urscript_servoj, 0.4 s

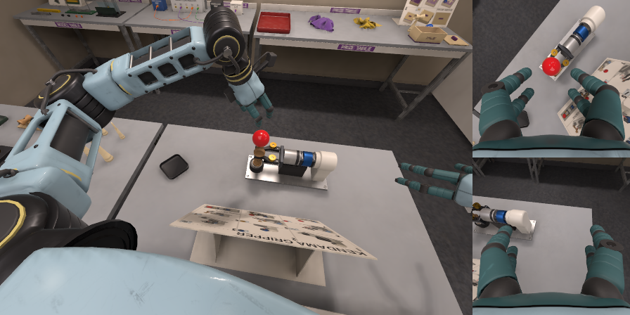R joints -16 59 24 128 66 -62 93, 493 -332 1108, 72 26 -64, 34 -94 0, 112, tips 19 -66 131, 19 66 131, -19 66 131, -19 -66 131. L joints 81 46 -67 109 -101 86 -68, 516 118 1149, 33 -24 -91, -62 -79 -1, 57, tips 18 36 131, 19 -37 131, -19 -37 131, -19 37 131. Torso joints 790. Base. Camera 122 25 1481, 55 21 -81, 36 -93 0
servoj([-0.2739, 1.0261, 0.4245, 2.2367, 1.1574, -1.0876, 1.6226]) # right
rq_move(0) # right
set_thumb([0.019, -0.066, 0.131]) # right
set_index([0.019, 0.066, 0.131]) # right
set_middle([-0.019, 0.066, 0.131]) # right
set_ring([-0.019, -0.066, 0.131]) # right
servoj([1.4191, 0.7996, -1.1683, 1.9023, -1.7576, 1.4942, -1.1815]) # left
rq_move(126) # left
set_thumb([0.018, 0.036, 0.131]) # left
set_index([0.019, -0.037, 0.131]) # left
set_middle([-0.019, -0.037, 0.131]) # left
set_ring([-0.019, 0.037, 0.131]) # left
set_torso([0.790])
set_base([0.000, 0.000, 0.0000])

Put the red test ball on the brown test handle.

halt
